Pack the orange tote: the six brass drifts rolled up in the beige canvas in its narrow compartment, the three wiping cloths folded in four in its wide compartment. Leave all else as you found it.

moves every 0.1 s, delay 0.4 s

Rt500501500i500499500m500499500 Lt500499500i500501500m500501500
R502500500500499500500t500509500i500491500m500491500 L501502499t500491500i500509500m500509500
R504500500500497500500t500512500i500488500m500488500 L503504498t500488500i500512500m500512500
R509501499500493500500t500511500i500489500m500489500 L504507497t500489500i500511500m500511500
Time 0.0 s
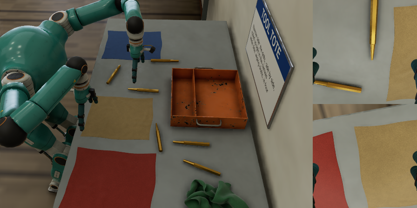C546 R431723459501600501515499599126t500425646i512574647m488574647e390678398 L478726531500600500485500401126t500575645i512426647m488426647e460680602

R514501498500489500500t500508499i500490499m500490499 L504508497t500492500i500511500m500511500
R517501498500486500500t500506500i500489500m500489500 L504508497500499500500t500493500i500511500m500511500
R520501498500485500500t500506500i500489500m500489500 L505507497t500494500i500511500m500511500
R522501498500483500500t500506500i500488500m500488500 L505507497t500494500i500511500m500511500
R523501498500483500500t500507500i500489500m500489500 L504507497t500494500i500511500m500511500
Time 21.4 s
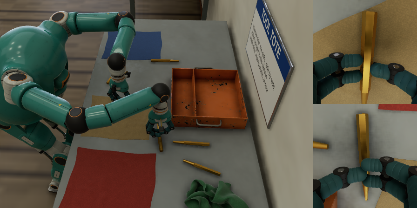C546 R503747451500600500401500488000t500494629i512504630m488504630e433698426 L459749498500600500587500451009t500515630i512489631m488489630e462689573

L490500490499487500500
L491500491500489500500
L491500492500490500500
L492500493500491500500
L494502494500493500500
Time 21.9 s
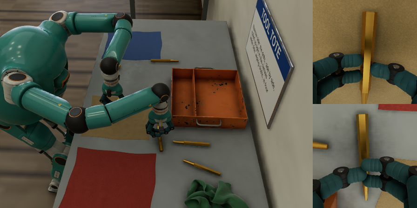C546 R503747451500600500401500488000t500494629i512504630m488504630e433698426 L453749491500600500597500477009t500515630i512489631m488489630e461687566

L496504496500495500500
L497505498500497500500
L498506499
L498506500
L499505500
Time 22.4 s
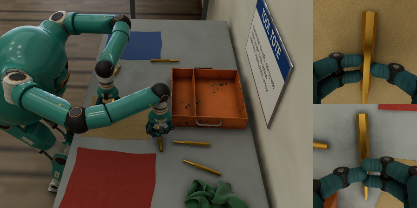C546 R503747451500600500401500488000t500494629i512504630m488504630e433698426 L449750487500600500600500493009t500515630i512489631m488489630e459686561

hold
hold
hold
Rt500500499i500500499m500500501 L500501500
Rt500495501i500505501m500505501 L500503500
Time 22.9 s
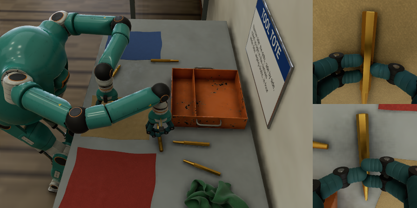C546 R503747451500600500401500488000t500494629i512504630m488504630e433698426 L448752487500600500600500495009t500515630i512489631m488489630e459688561

Rt500488501i500513501m500513501 L500504500
Rt500485502i500517500m500516500 L500503500
Rt500488501i500513500m500513500 L500502500
L500501500
hold
Rt500500499
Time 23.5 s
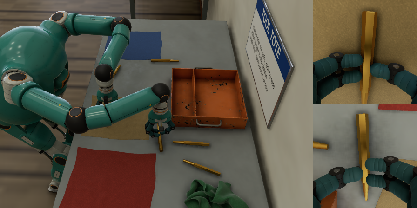C546 R503747451500600500401500488008t500486630i512511631m488511631e433698426 L448754487500600500600500494009t500515630i512489631m488489630e459689560

Rt500500499
hold
L500501500t500494496i500503499m500505498
R500504500 Lt500498499i500501500m500502499
R500508500 Lt500501500i500499500m500499500
R500510500 Lt500503500i500498500m500498500
R500510500 Lt500504500i500496500m500496500
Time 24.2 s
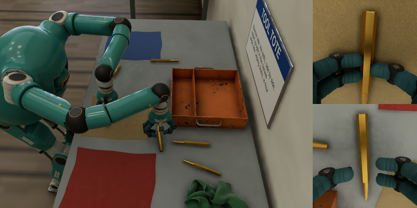C546 R503747451500600500401500488027t500477629i512521631m488521631e433698426 L448754487500600500600500494009t500515629i512489631m488489631e459689560

R500510500 L500500500t500505500i500495500m500495500
R500511500 L500498500t500506500i500490500m500490500
R500510500 L500493500i500492500m500492500
R500508500 L500488500
R500504500 L500482502
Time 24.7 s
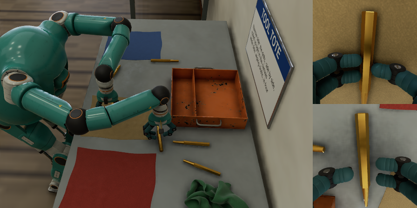C546 R503751451500600500401500488027t500477629i512521631m488521631e433699426 L448755487500600500600500494013t500517629i512487631m488487630e459689560

L500478506
L499480517500502500500
Ri500501500 L499486529500504500500
L499494539500505500500
L499498544500505500500
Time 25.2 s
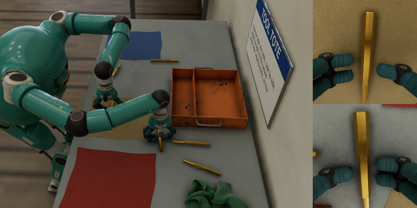C546 R503755451500600500401500488027t500477629i512521631m488521630e433702426 L448750487500600500600500494028t500523629i512478631m488478631e459687561

Rt500500501 L498500546501506501500
L498500546501506501500
L499501546501506500500
Rm500501501 L499500545500506500500
L498500545500506500500e493497545
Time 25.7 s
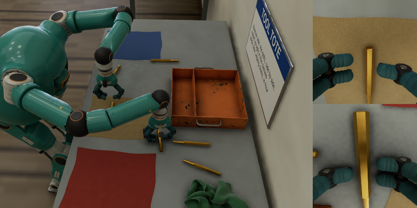C546 R503755451500600500401500488027t500477629i512521630m488521630e433702426 L447743503501600499599499488028t500523629i512478631m488478631e462683577

L498501545501506500500
L498501544501506501500
L499501542501505501500
L499503536501504500500
L499506528501503500500
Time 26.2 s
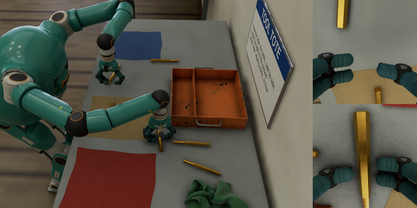C546 R503755451500600500401500488027t500478629i512522630m488521631e433702426 L446743528501600499597499477028t500523629i512478631m488478631e461683602

L500509521
L500511516500501500500
Rm500501500 L500510510
L500508505
L500504502
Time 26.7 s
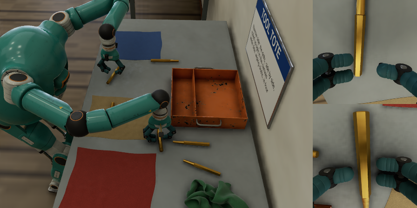C546 R503755451500600500401500488027t500478630i512522630m488521631e433702426 L445745548500600500595500468028t500523629i512478631m488478631e454684622

hold
hold
Rt500504500i500496500m500496500 L500504500
Ri500495500m500495500 L500508500
Rt500504500 L500511500
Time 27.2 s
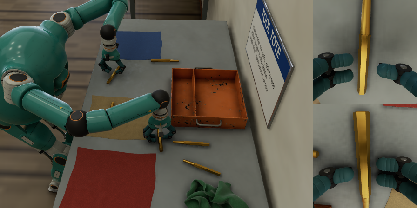C546 R503755451500600500401500488027t500478629i512522630m488522630e433702426 L445749553500600500595500467028t500523629i512478631m488478631e452686628

Rt500503500i500495500m500495500 L500511500
Ri500495500m500495500 L499510500e501503500
Rt500502500i500495500m500495500 L499508500e501502498
Rt500503500i500495500m500495500 L500505500e500499498
R500501500t500499500i500499500m500500501 L501502500
